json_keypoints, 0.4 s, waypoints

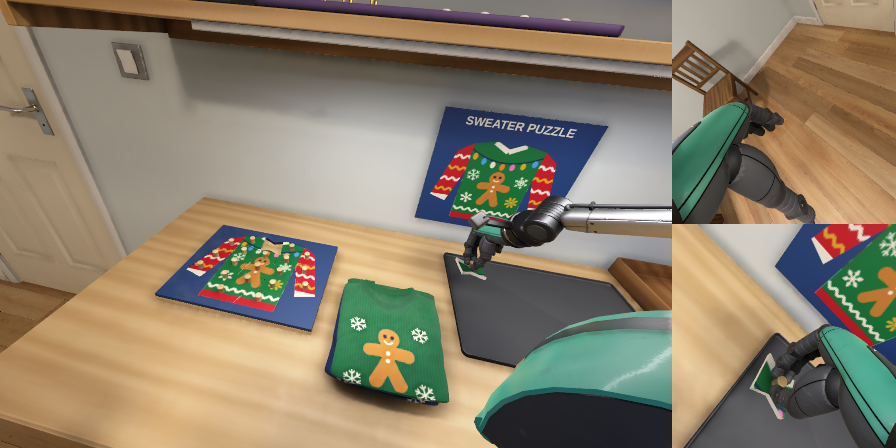R 351 -623 82, 1 0 -100, 81 -58 1, 6, tips 15 37 124, 23 57 125, 7 58 125, -9 40 63, -21 39 56. L 299 520 166, 1 -1 -100, -91 -41 0, 96, tips 15 12 123, 21 -106 124, 4 -106 125, -13 -107 122, -28 -104 102. Base. Head -34 27. Camera 141 -51 495, 66 -50 -56, -55 -83 8
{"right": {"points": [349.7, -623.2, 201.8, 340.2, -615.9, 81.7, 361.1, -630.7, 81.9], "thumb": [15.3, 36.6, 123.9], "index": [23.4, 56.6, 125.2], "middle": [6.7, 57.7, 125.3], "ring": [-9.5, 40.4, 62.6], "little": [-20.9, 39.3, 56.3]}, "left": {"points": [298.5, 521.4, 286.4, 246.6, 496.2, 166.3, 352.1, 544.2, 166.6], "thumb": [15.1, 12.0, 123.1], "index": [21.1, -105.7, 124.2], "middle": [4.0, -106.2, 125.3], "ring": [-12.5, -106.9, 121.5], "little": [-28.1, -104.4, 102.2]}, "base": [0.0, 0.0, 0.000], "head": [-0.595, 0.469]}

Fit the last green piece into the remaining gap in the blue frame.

{"right": {"points": [451.9, -518.4, 229.2, 444.4, -512.9, 109.2, 460.8, -524.2, 109.3], "thumb": [15.3, 39.9, 122.9], "index": [23.1, 55.3, 124.7], "middle": [6.6, 55.8, 123.9], "ring": [-9.6, 40.6, 62.4], "little": [-20.5, 39.3, 56.1]}, "left": {"points": [299.1, 521.5, 286.3, 247.1, 496.3, 166.2, 352.7, 544.3, 166.5]}}
